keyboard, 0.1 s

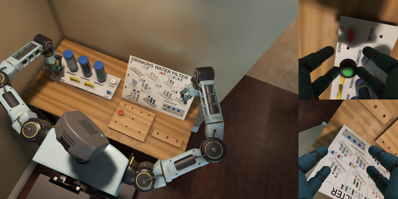R 289 1013 483, 0 100 0, -95 0 -32, 60, tips 19 -38 131, 19 38 131, -19 38 131, -19 -38 131. L -466 1179 735, 0 100 -1, 19 1 98, 42, tips 18 29 131, 19 -29 131, -19 -20 130, -19 20 130. Base. Camera 1322, 7 91 42, 100 -8 0

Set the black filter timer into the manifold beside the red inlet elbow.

R> x1 L> f6
